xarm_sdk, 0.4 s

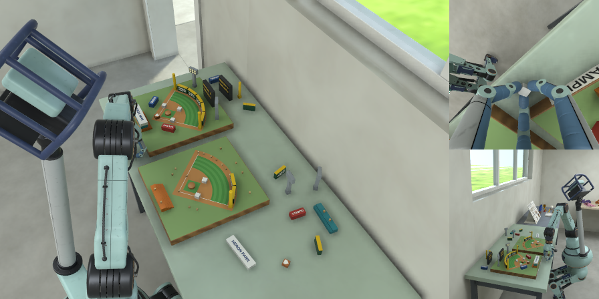R 261 443 20, -1 1 -100, 99 12 -1, 15, tips 0 -13 145, 14 8 146, -15 8 146. Base. Camera -77 -582 1154, 41 54 -74, 79 -61 -1
arm.set_servo_cartesian([260.8, 443.1, 19.9, -179.4, -0.4, 96.8])
arm.set_gripper_position(89)
arm.move_thumb(0.0, -13.5, 145.2)
arm.move_index(13.6, 7.5, 145.9)
arm.move_middle(-15.3, 7.9, 145.8)
base.move(0.0, 0.0, 0.0)

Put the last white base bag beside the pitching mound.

arm.set_servo_cartesian([279.9, 418.0, 66.6, -179.4, -0.4, 99.3])
arm.set_gripper_position(0)
arm.move_thumb(0.0, -11.5, 145.2)
arm.move_index(7.0, 5.8, 142.9)
arm.move_middle(-8.3, 6.9, 142.8)
base.move(0.1, 0.1, 0.0)
